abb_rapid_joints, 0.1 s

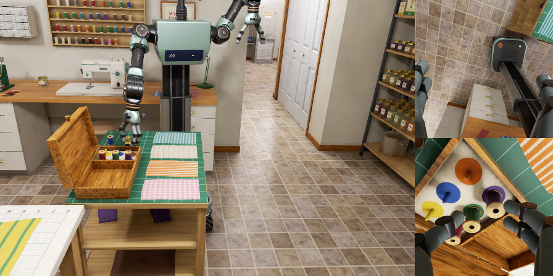R joints 36 13 70 1 -97 -41, 620 -379 970, 13 -18 -97, 82 57 0, 48, tips 0 -33 145, 12 32 147, -12 32 147. L joints 19 147 126 -32 79 -71, 315 327 1371, 0 0 -100, 0 -100 0, 126, tips 0 75 145, 12 -74 147, -12 -74 147. Torso joints 829. Base. Camera 2010 -467 1582, -87 29 -40, 30 95 3
T_ROB_R: MoveAbsJ [35.6,12.5,70.0,0.6,-97.3,-41.5], vmax, fine, tool0;
T_ROB_R: g_MoveTo 47.8;
T_ROB_R: Set_thumb [0.0,-33.1,145.2];
T_ROB_R: Set_index [11.5,31.8,146.6];
T_ROB_R: Set_middle [-11.5,31.9,146.6];
T_ROB_L: MoveAbsJ [19.5,146.5,125.7,-32.0,79.2,-70.9], vmax, fine, tool0;
T_ROB_L: g_MoveTo 126.1;
T_ROB_L: Set_thumb [0.0,75.1,145.4];
T_ROB_L: Set_index [11.5,-74.1,146.5];
T_ROB_L: Set_middle [-11.5,-74.1,146.5];
Set_torso [828.9];
Set_base [0.0,0.0,0.0];

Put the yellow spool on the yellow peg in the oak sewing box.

T_ROB_R: MoveAbsJ [27.7,14.3,82.4,3.0,-102.1,-39.9], vmax, fine, tool0;
T_ROB_R: g_MoveTo 48.0;
T_ROB_R: Set_thumb [0.0,-33.4,145.2];
T_ROB_R: Set_index [11.5,31.6,146.6];
T_ROB_R: Set_middle [-11.5,32.1,146.6];
Set_base [-0.1,0.0,0.0];
